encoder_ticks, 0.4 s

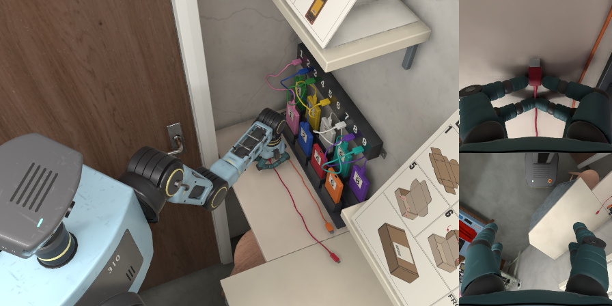R joints 150 29 -103 96 144 -103 -23, 330 -83 565, 0 0 -100, 0 100 0, 112, tips 19 -66 131, 19 66 131, -19 66 131, -19 -66 131. L joints 2 23 81 67 1 -90 150, 123 673 -7, -1 1 -100, 62 78 0, 16, tips 19 15 109, 19 -17 109, -19 -6 110, -19 6 110. Torso joints 850. Base. Camera 502 -124 1240, -34 50 -80, 87 49 -6
3757,2377,881,3137,3684,876,1789,112,19,-66,131,19,66,131,-19,66,131,-19,-66,131,2069,2314,2971,2812,2060,1022,3752,16,19,15,109,19,-17,109,-19,-6,110,-19,6,110,850,0,0,2048

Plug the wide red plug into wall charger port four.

3757,2373,882,3134,3685,875,1789,112,19,-66,131,19,66,131,-19,66,131,-19,-66,131,2069,2312,2968,2804,2056,1034,3755,0,19,1,98,19,4,93,-19,13,90,-19,-13,90,850,0,0,2048
